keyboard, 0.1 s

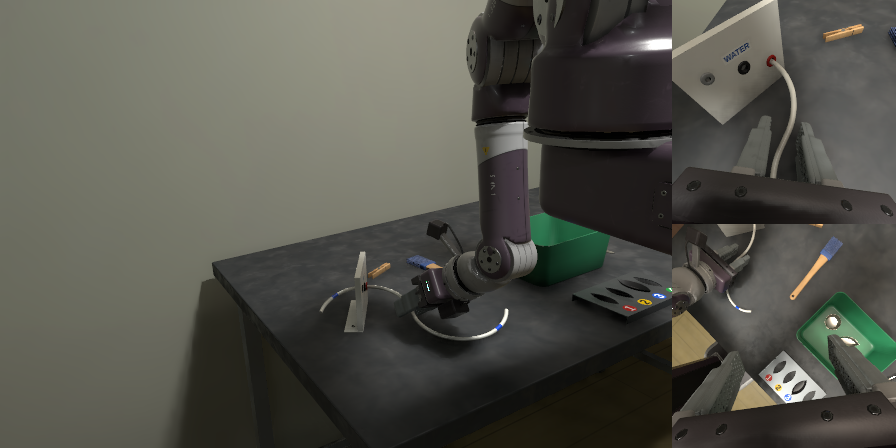R 379 152 857, -37 93 4, 13 1 99, 94. L 102 402 790, -52 61 60, 84 23 49, 30. Camera 430, -2 30 95, 100 7 0

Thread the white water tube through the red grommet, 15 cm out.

-
